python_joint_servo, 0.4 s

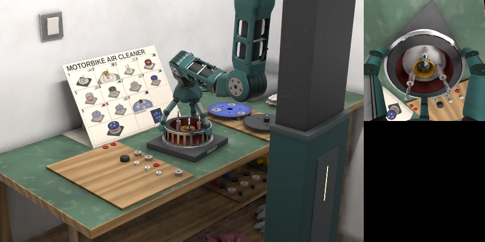R joints 6 -5 104 -33 -77 -122, 380 -92 877, 0 0 -100, -45 89 0, 148, tips 0 -90 149, 78 45 149, -78 45 149. Torso joints 811. Base. Camera -730 1197 1541, 62 -70 -36, -75 -66 0
arm.servo_j([0.111, -0.084, 1.808, -0.581, -1.340, -2.129])
arm.gripper.move(0.148)
arm.move_thumb(0.000, -0.090, 0.149)
arm.move_index(0.078, 0.045, 0.149)
arm.move_middle(-0.078, 0.045, 0.149)
torso.move(0.811)
base.move(0.000, 0.000, 0.000)

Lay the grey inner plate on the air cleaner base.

arm.servo_j([0.111, -0.077, 1.927, -0.569, -1.446, -2.199])
arm.move_thumb(0.000, -0.098, 0.144)
arm.move_index(0.085, 0.049, 0.144)
arm.move_middle(-0.085, 0.049, 0.144)
